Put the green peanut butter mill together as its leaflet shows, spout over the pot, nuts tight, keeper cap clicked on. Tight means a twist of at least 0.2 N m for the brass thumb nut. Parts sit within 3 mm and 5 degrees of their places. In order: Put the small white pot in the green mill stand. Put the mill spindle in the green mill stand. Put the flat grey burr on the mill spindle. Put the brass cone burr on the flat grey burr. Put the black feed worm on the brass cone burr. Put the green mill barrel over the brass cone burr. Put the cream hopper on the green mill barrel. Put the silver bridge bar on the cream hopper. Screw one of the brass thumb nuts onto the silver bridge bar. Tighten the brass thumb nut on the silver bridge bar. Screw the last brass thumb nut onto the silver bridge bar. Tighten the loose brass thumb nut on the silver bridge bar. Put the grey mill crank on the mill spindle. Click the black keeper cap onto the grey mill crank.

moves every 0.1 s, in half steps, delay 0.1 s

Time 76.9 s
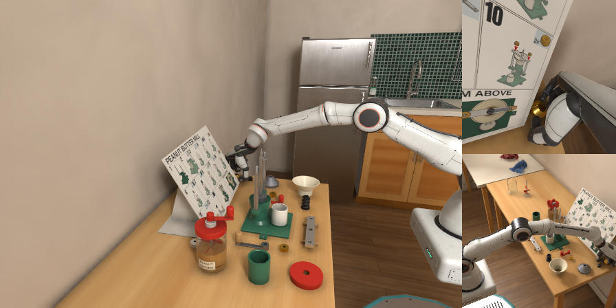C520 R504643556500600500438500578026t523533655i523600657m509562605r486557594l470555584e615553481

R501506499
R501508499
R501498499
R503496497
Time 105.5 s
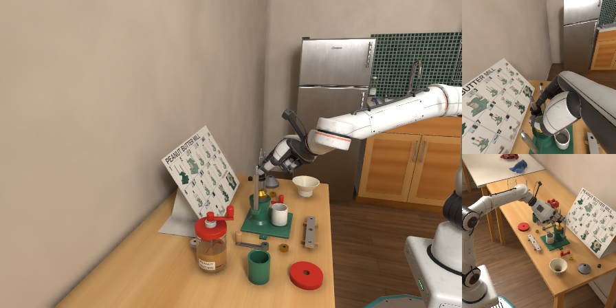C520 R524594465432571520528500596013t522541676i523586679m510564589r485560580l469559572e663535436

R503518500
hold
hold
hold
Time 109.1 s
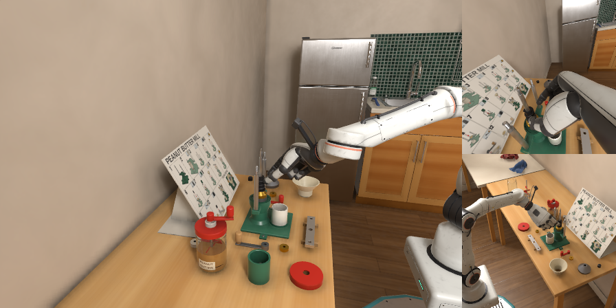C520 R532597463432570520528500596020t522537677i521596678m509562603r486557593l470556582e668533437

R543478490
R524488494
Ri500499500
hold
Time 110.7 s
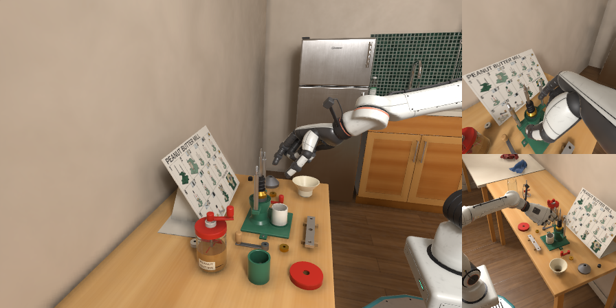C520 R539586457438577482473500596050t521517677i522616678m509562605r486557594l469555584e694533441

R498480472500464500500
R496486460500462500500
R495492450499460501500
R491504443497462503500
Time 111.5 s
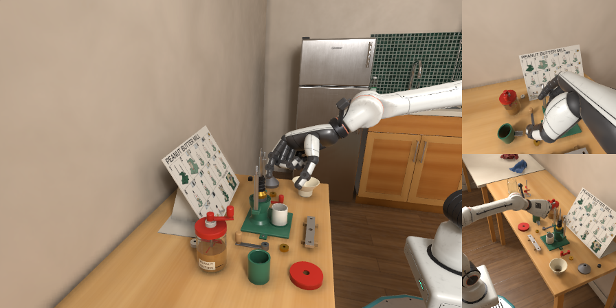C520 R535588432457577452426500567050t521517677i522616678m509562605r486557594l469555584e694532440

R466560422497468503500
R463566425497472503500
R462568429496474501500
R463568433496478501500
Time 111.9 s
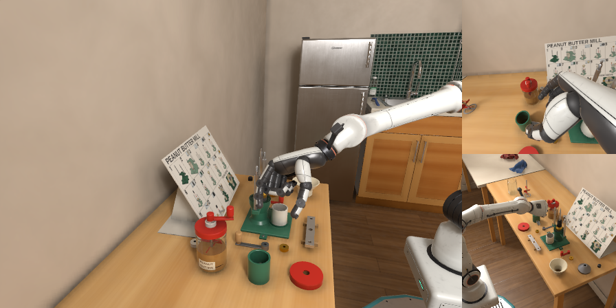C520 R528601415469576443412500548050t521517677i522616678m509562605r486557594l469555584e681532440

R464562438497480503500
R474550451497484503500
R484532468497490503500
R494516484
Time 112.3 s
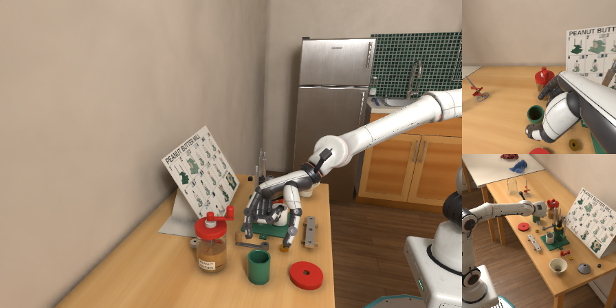C520 R521614403477575438406500535050t521517677i522616678m509562605r486557594l469555584e667534439

hold
hold
hold
hold
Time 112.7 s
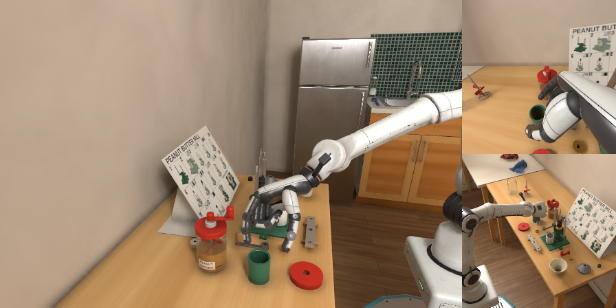C520 R520615402477575438406500534050t521517677i522616678m509562605r486557594l469555584e664534439

R496514498
R489532500497498500500
R486544499
R484544501
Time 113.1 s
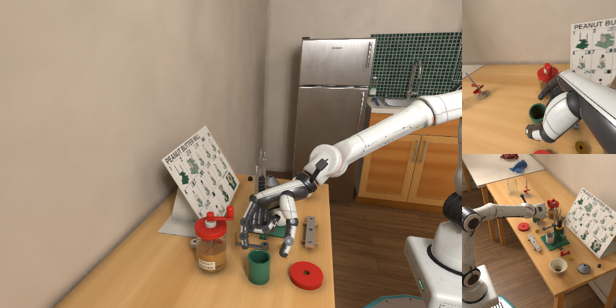C520 R518620401478574437406500533050t521517677i522616678m509562605r486557594l469555584e661535439

R489540500
R493530501
R499514501
hold
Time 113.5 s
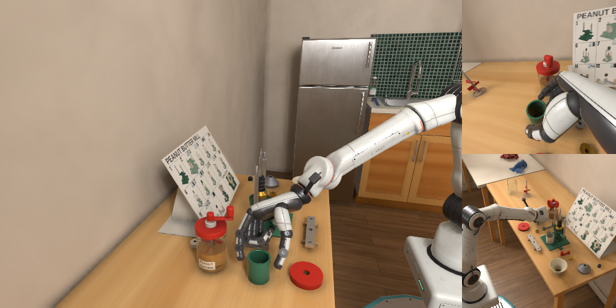C520 R516628401478574437406501533050t521517677i522616678m509562605r486557594l469555584e655537439

hold
R503498500
hold
Rt500506500i500498500
Rt500508500i500495500
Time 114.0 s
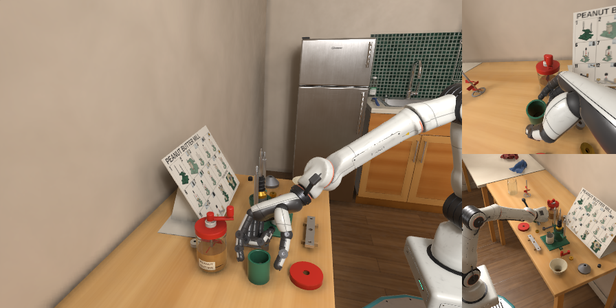C520 R516628401478574437406500533050t521517677i522616678m509562605r486557594l469555584e655537439

hold
Rt500504500i500495500
Rt500504500i500495500
Ri500494500
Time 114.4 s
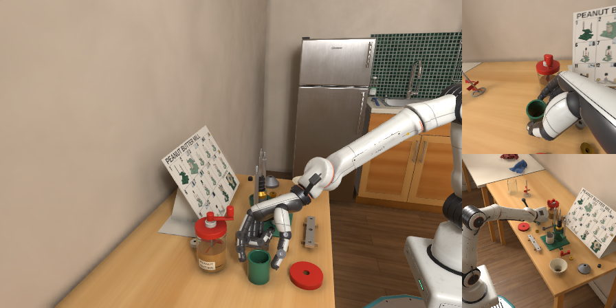C520 R516628401478574437406500533039t521525677i522610678m509562605r486557594l469555584e655537439

Rt500504500i500494500
Rt500505500i500494500
Rt500505500i500498500
Rt501509498i501490498m500500499r500500498l501500499
Rt501519496i502480496m500500496r500500496l501501496
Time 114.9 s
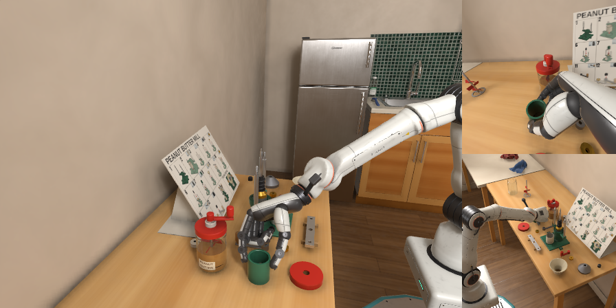C520 R516628401478574437406500533032t521529677i522604679m509562605r486557594l469555584e655537439

Rt502527493i503471493m500500495r500500496
Ri503473493m500500495r500500496l501501496
Rt502528493i503472492m500500495r500500496l501501497
Rm500500496r500500496l501501497
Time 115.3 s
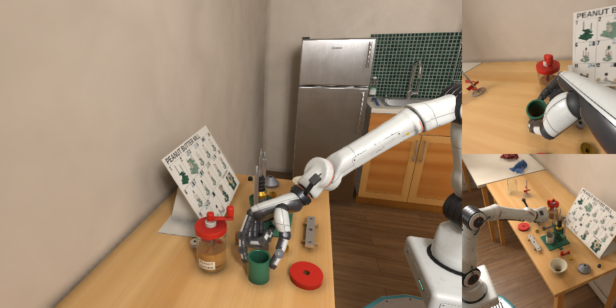C520 R516628401478574437406500533030t521531676i522603678m509562600r486557590l470557580e655537439

Ri503472493m500500496r500501496l500501497
Rm500500496r500501496l500501497
Rm500500496r500501496l500501497
Rt503528493m500500496r500501496l500501497
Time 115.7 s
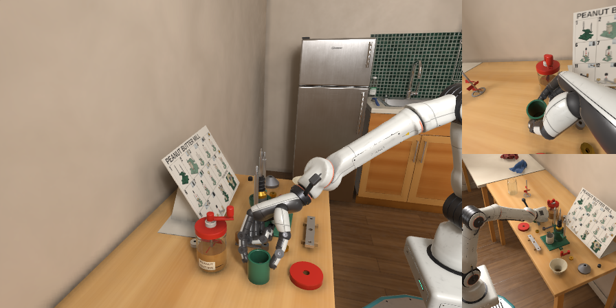C520 R516628401478574437406500533030t521531676i521602678m509562594r486558585l470558576e655537439

hold
R503496503m500502498r499502498l500501498
hold
hold
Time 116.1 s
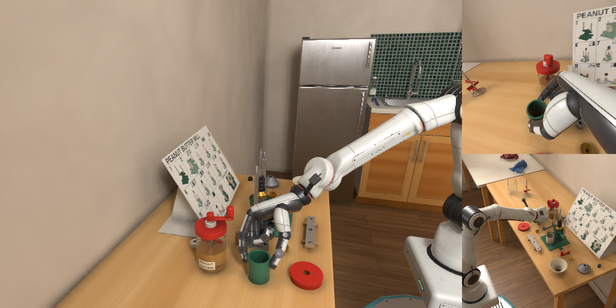C520 R516628401478574437406500533030t521531676i521602678m509562590r486559581l469559573e655537439

Rm500501499r500502499
hold
R509488498
R519472494
R528450498500502500500
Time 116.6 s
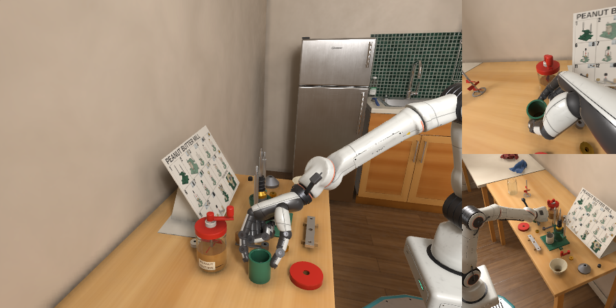C520 R517627401478574437406500533031t521531676i521602678m509564589r486561580l469560572e655537439

R535434509500504500500
R537420520499508501500
R537412534497512500500
R532408547497514500500
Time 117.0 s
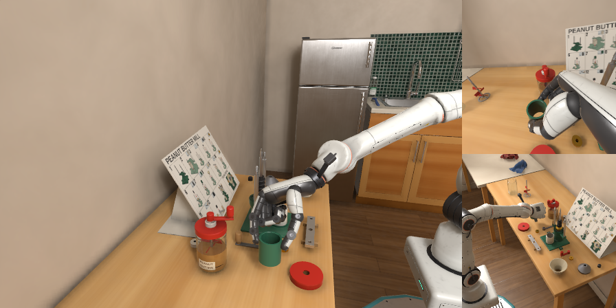C520 R524612403474573437408500538031t521531676i521602678m509564589r486561580l469560572e668533439

R528410553500516500500
R522412559501520499500
R516414564501524499500
R510418570501526499500
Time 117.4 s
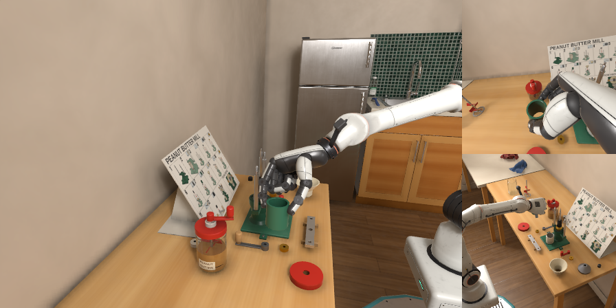C520 R529593415465573441414500551031t521531676i521602678m509564589r486561580l469560572e682532440

R505420574501528499500
R501422575501532499500
R501426572501536499500
R503428571503536500500
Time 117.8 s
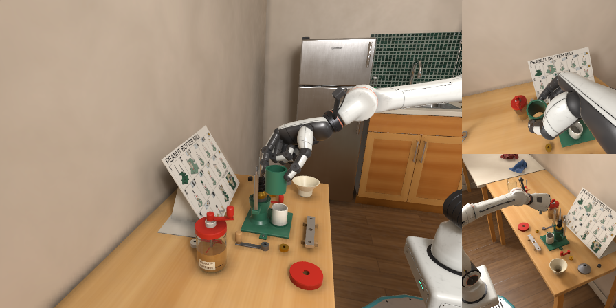C520 R530577431453573450428501569031t521531676i521602678m509564589r486561580l469560572e689532440

R503432565503536500500
R503438560501538499500
R501444554501538499500
R498448551503538500500t501528493
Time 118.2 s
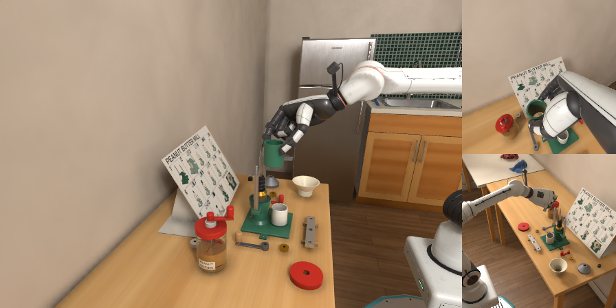C520 R530563445441573465449501586031t521531676i521602678m509564589r486561580l469560572e691532440

R494456549503538500500
R488464546501538499500
R485472543503536497500
R486480538503536497500
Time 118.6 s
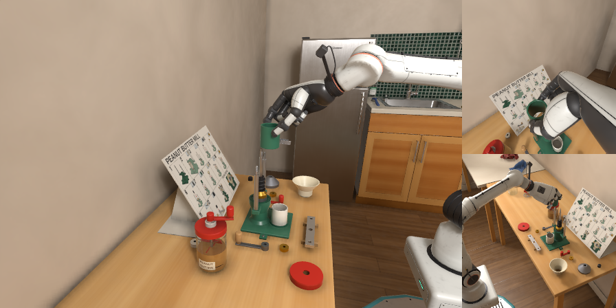C520 R528554456434573482475500597031t520531676i521603678m509564589r486561580l469560572e685532440

R486484529501538499500
R488490522500538500500
R489494518500538500500
R491500511501536499500
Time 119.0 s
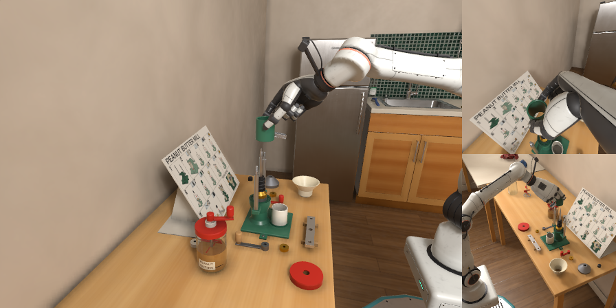C520 R525551463433574501502500600031t519531676i521603678m509564589r486561580l469560572e673533439

R493504504501536499500t504528494
R496516501501530499500
R497536500500520500500
R500554500500510500500
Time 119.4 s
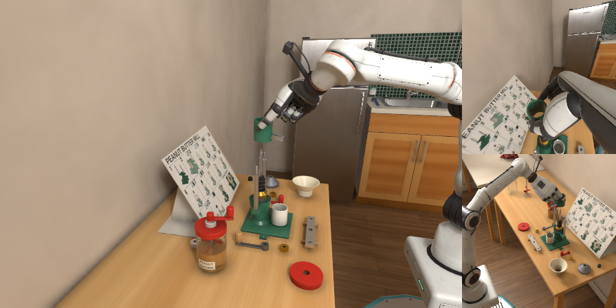C520 R524554464435574517526500597031t520531677i521602678m509564589r486561580l469560572e660535436

R501566501
R503570503
R504570502
R504570502
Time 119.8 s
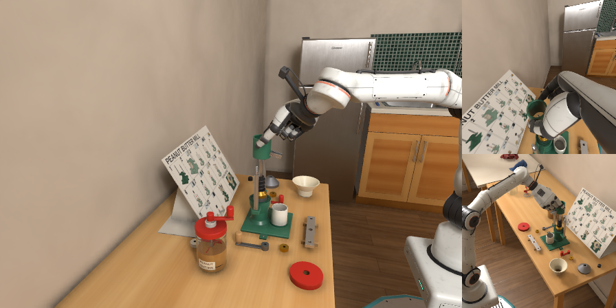C520 R523569465436574519528500596031t520531677i521602678m509564589r486561580l469560572e660535436

R504568502
R504570502
R503570500
R503564500
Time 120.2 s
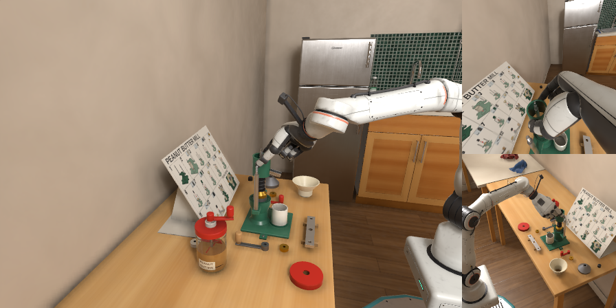C520 R524585465436574519528500596031t520531677i521602678m509564589r486561580l469560572e661535436

R504550502
R506530500
hold
R503498500
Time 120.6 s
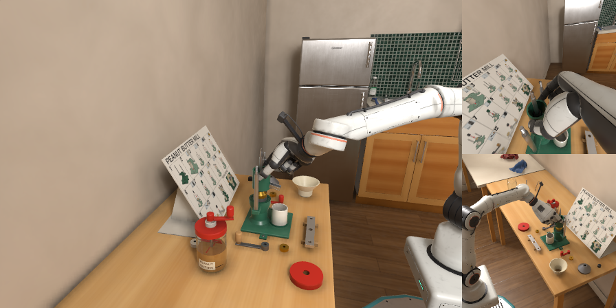C520 R524595465436574519528500596031t520531677i521602678m509564589r486561580l469560572e660535436

hold
hold
R501498501500502500500
hold
hold
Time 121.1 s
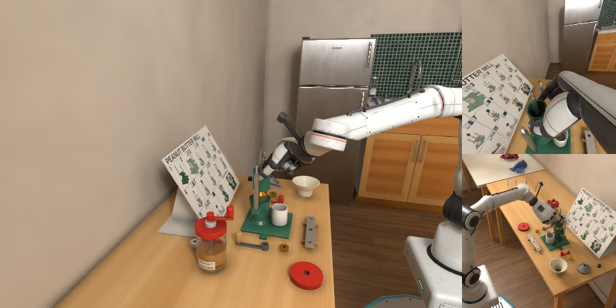C520 R524595465436574519529500596031t520531677i521602678m509564589r486561580l469560572e660535436

hold
R500504503499498501500
R498514504497496503500
R500522506
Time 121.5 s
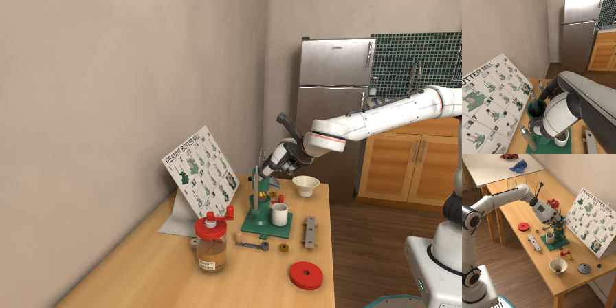C520 R523596465435574519528501596031t520531677i521602678m509564589r486561580l469560572e660535436

R503526503
R503526500
R503524500
R504514502
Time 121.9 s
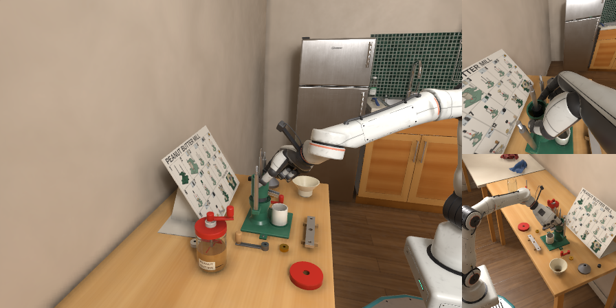C520 R523602465435574518527501596031t520531677i521602678m509564589r486561580l469560572e659535436

hold
hold
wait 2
R501500501
R501504501
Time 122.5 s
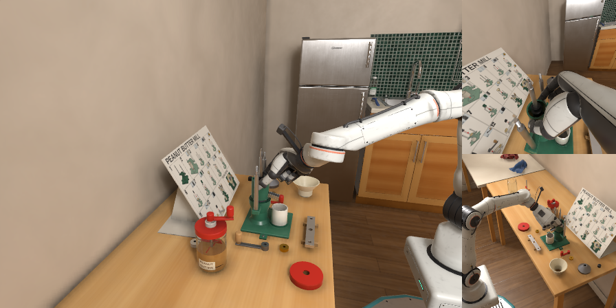C520 R523604465435574518527501596031t520531677i521602678m509564589r486561580l469560572e659536436

R503506500
R503506500
R503506500
R501506501
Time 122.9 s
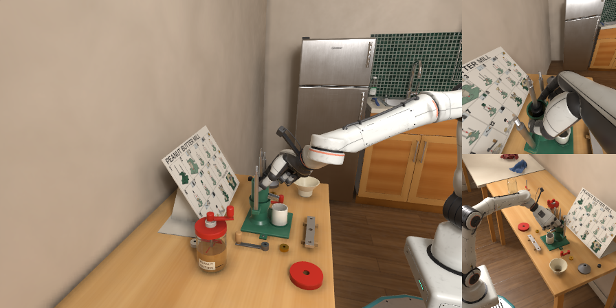C520 R523605465435574518528501596031t520531677i521602678m509564589r486561580l469560572e659536436

R501506501
R503508500
R501498501
R501496501
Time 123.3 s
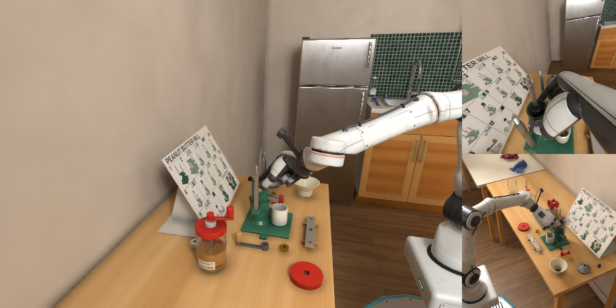C520 R523606465434573518527501596031t521531677i521602678m509564589r486561580l469560572e658536436

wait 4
Rt502521495i503479495
Rt501507499i501493499
Rt500499500i500501500
Rt500499500i500501500
Rt500499500i500502500
Rt500498500i500502500
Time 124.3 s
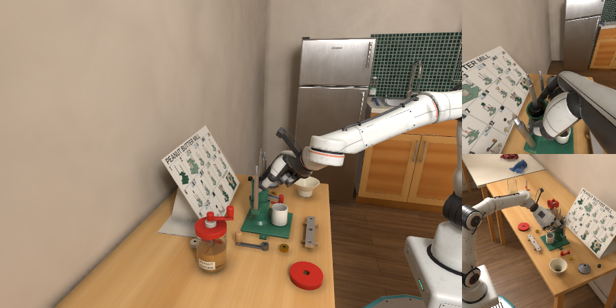C520 R523606465435574518527501596035t521528677i521605678m509564589r486561580l469560572e658536436

Rt500495500i500504500m500499502r500499502l500499502
Rm500499508r500500505
Rt501498500i501502500m500499508r500499506l501497507
Rm500500509r500499504l502496506
R504498502m500499508r500496506l501498507
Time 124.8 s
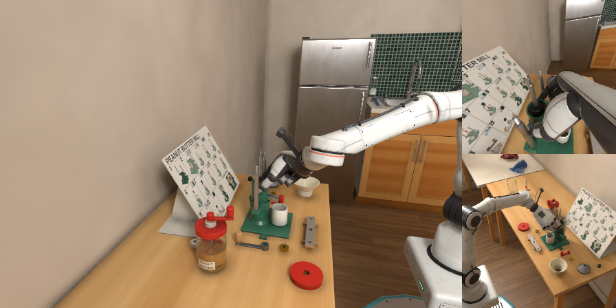C520 R523606465435574518528501596039t521524677i521607678m509563597r486560585l469557577e658536436

R516492499t500501500m500499507r500497505l500499505
R528486496i500502500r500498505l500501504
R540480490r500500503l501500503
R549478488i499500500m500500501r500500503
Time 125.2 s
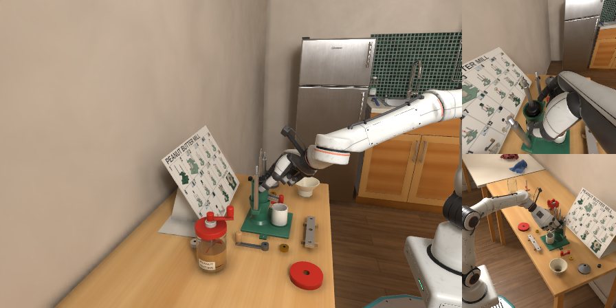C520 R527604464435574518527501596039t521525677i522609678m509562605r486557591l469556583e661535436

R554476485i500499500
R554478485i500499500
R547482489
R531488493
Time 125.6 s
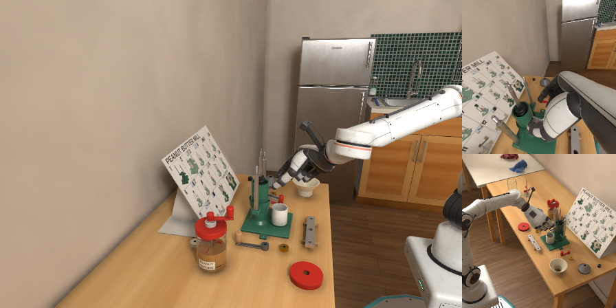C520 R538599461434573518527501596038t521525677i521608678m509562605r486557594l470555585e672533438

R516496499
hold
hold
R500498500
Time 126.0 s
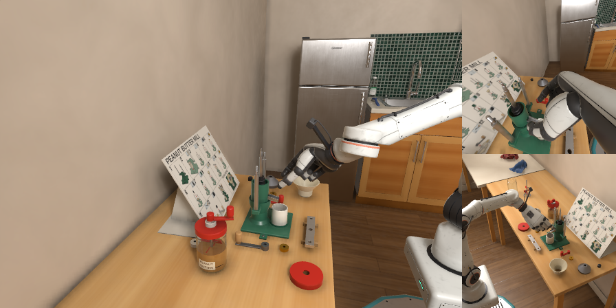C520 R541599460435574518527501596038t521525677i521608678m509562605r486557594l470555585e676532438

hold
hold
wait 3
R505490520500494497500t500496500i500504500
R510482543499486493500
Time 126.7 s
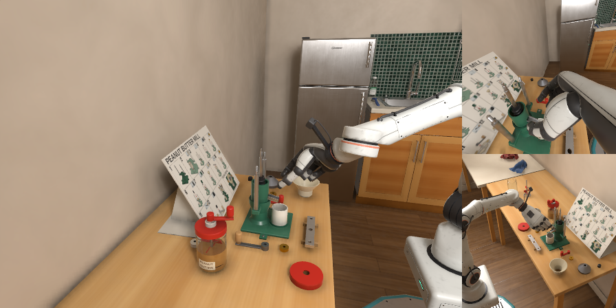C520 R541598460435574517527501596039t521525677i521608678m509562605r486557594l470555585e676532438

R516472570496480487500
R520468587496474484500
R527468597499470487500
R531476599500468492500
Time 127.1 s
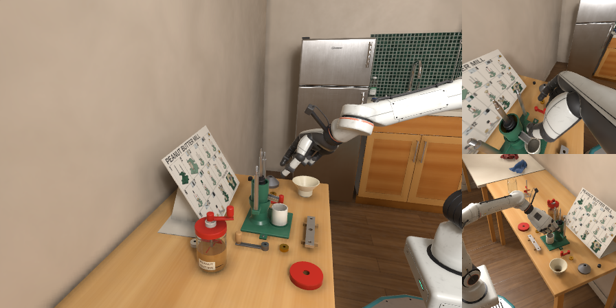C520 R544593475441580505510501599044t521521677i521612678m509562605r486557594l470555585e684532440

R537488599500466494500
R541498595500466500500
R539506578500472506500
R536510559501480507500
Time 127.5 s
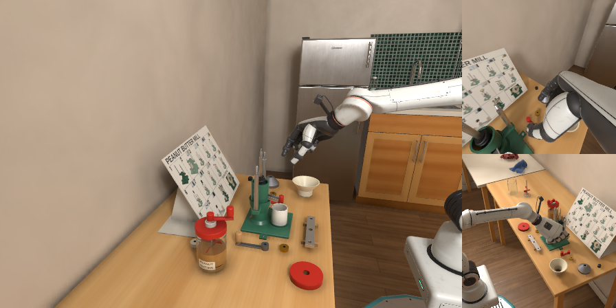C520 R552592495444582489484502599044t521521677i521612678m509562605r486557594l470555585e694533437

R533512551501484507500
R533514551501486507500
R535518547500486506500
R535518541500488506500
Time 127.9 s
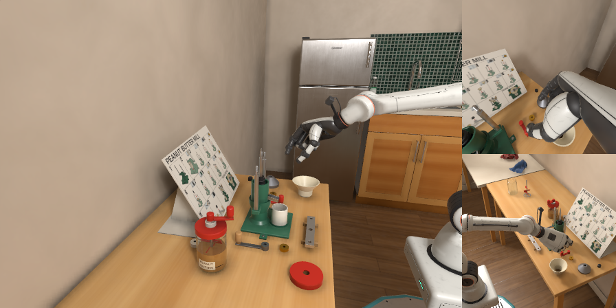C520 R559595505442579481470501596044t521521677i521612678m509562605r486557594l470555585e696533433

R537518540500488506500
R538520538500488506500
R544526539500488506500
R547528539497488506500
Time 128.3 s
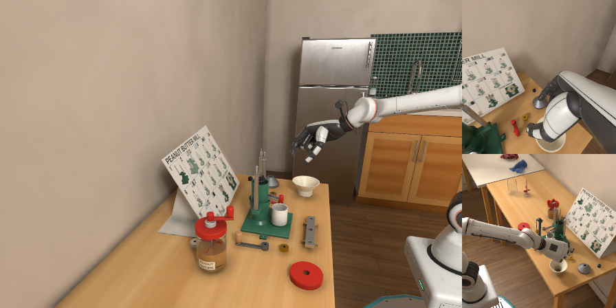C520 R567599514441577474461501592044t521521677i521612678m509562605r486557594l470555585e694533430

R551534537497488506500
R555544536498488507500
R558556536497486508500
R554572532494484511500
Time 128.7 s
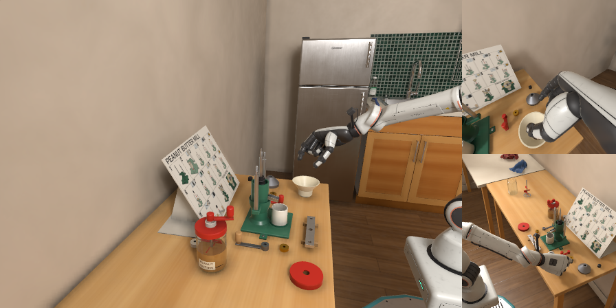C520 R579608521440573467452500588044t521521677i521612678m509562605r486557594l470555585e690533431

R547584527492484512500
R539588521492486512500
R532586517491486511500
R522568512493488510500
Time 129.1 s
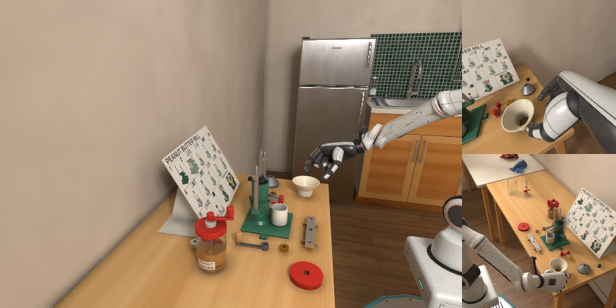C520 R588626526438565456442500582044t521521677i521612678m509562605r486557594l470555585e682532445

R515546508495492507500
R508522503
R504506499
hold
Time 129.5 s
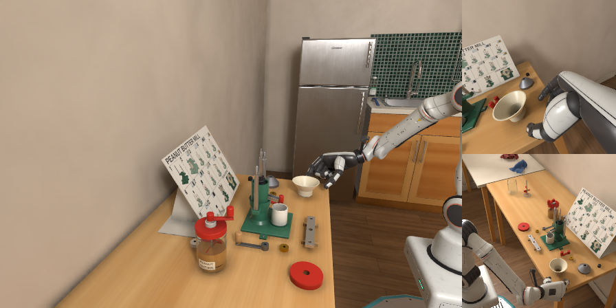C520 R591634528437561451438499579044t521521677i521612678m509562605r486557594l470555585e678534458

hold
hold
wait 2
R499500499
hold
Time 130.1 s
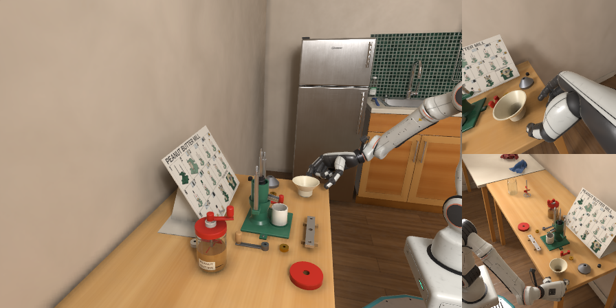C520 R591634528438561451438500579044t521521677i521612678m509562605r486557594l470555585e678534458

hold
hold
R488500487
R474502475
R466504466
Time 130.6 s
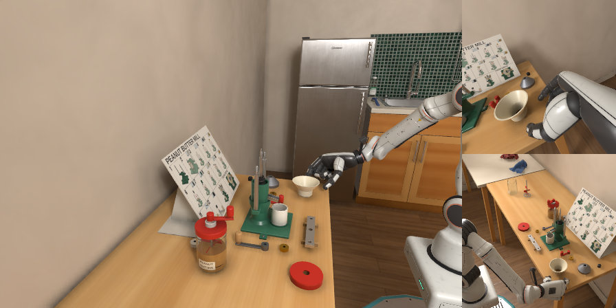C520 R589634526438561451438500579044t521521677i521612678m509562605r486557594l470555585e678534458

R460506463
R460506466500500500500
R464506470
R471506475
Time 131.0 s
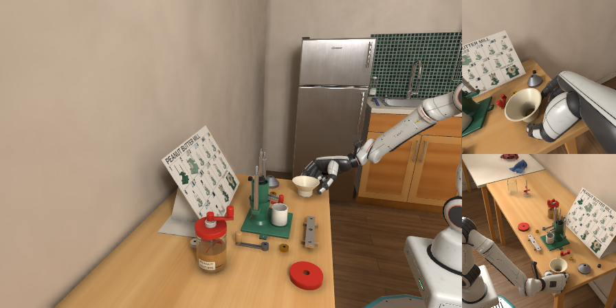C520 R580636519438561451438500578044t521521677i521612678m509562605r486557594l470555585e677533455

R478504479
R488500487
hold
R500498500500500500500
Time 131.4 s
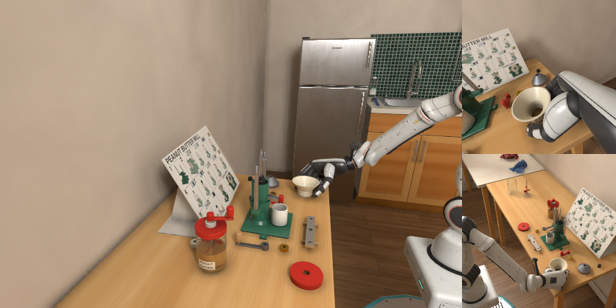C520 R576637515438561451438500579044t521521677i521612678m509562605r486557594l470555585e676533454

hold
Rt500505500i500497500
Rt500507500i500495500
Ri500495500
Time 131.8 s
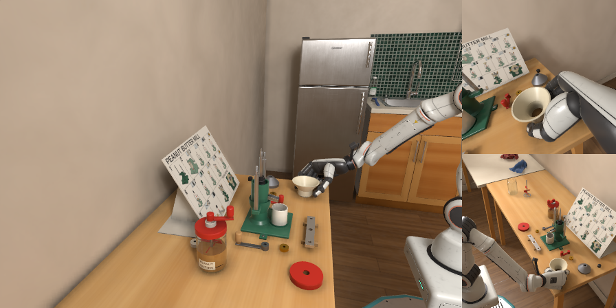C520 R576637515438562451438500578041t521524677i521610678m509562605r486557594l470555585e676533454

Rt500505500i500495500
Rt500504500i500495500
Rt500504500i500495500
Rt500504499
Rt501514497i501486497m500500496r500501497l500501497
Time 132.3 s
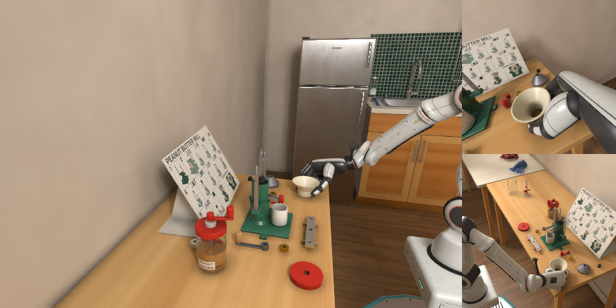C520 R576637515438561451438500578033t521529677i521605678m509562605r486557594l470555585e676533454

Rt502524494i503476494m500499495r500500496l501500496
Rt502527494i503473494r500500496l501501496
Rt502528494i503473494m500500495r500500496l501501496
Rm500500495r500500496l501501496
